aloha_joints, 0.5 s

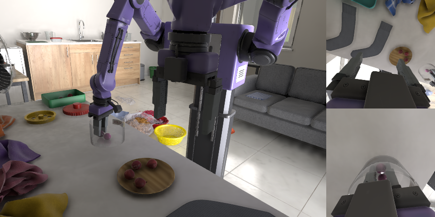R joints 130 -11 -2 115 11 -16 82, 429 -250 817, 3 -12 -99, -98 -21 0, 29. L joints 132 12 21 62 2 -89 38, 625 240 1074, 0 0 -100, 0 -100 0, 94. Torso joints 760. Base. Camera 963 430 1234, -77 -54 -35, -58 81 5
[2.304, 0.218, 0.362, 1.088, 0.029, -1.548, 0.670, 1.00, 2.273, -0.185, -0.035, 2.015, 0.189, -0.279, 1.437, 0.31, 0.760, 0.000, 0.000, 0.000]

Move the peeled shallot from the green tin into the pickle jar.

[2.303, 0.217, 0.362, 1.086, 0.029, -1.549, 0.671, 1.00, 2.274, -0.183, -0.036, 2.014, 0.189, -0.283, 1.437, 0.43, 0.760, 0.000, 0.000, 0.000]
